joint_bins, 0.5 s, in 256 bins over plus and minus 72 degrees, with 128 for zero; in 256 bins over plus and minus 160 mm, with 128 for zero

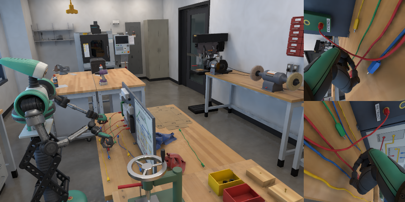R joints 8 13 -30 103 -32 -83 24, 463 -203 17, 1 -55 -84, 100 -7 6, 0, tips 16 36 105, 19 50 108, 7 44 68, -10 40 61, -21 40 55. L joints 29 47 -60 105 -7 -84 46, 467 294 18, 4 62 -78, -100 -1 -6, 0, tips 18 -36 106, 19 -51 107, 6 -44 71, -10 -40 63, -21 -39 57. Torso joints 382. Base. Camera 374 -1691 854, 27 91 -31, 96 -29 -4

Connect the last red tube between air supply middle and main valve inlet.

130 128 127 133 129 122 125 0 128 128 128 128 128 128 128 129 125 128 128 127 128 129 126 131 129 128 133 131 123 126 0 128 129 129 128 128 128 128 128 125 128 127 126 128 127 125 128 128 128 128
